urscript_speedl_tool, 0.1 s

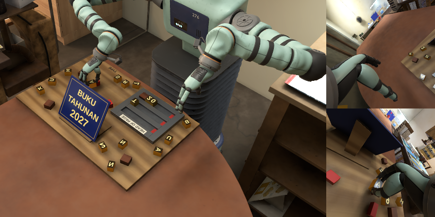R -212 946 1066, 2 100 2, -88 3 -47, 25, tips 13 20 105, 18 57 106, 3 58 106. L 138 701 737, 0 100 0, 64 0 76, 81, tips 13 10 103, 18 -89 104, 3 -90 105. Base. Camera 1771, 6 71 70, 100 -9 0

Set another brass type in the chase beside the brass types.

speedl(in_tool([0.207, -0.162, 0.001, 0.15, -0.02, -0.49]), a=5) # right
rq_move(223) # right
set_thumb([0.000, 0.000, 0.000]) # right
set_index([0.000, 0.000, 0.000]) # right
set_middle([0.000, 0.000, 0.000]) # right
speedl(in_tool([0.000, 0.000, 0.000, 0.00, 0.00, 0.00]), a=5) # left
rq_move(0) # left
set_thumb([0.000, 0.000, 0.000]) # left
set_index([0.000, 0.000, 0.000]) # left
set_middle([0.000, 0.000, 0.000]) # left
set_base([0.000, 0.000, 0.00])
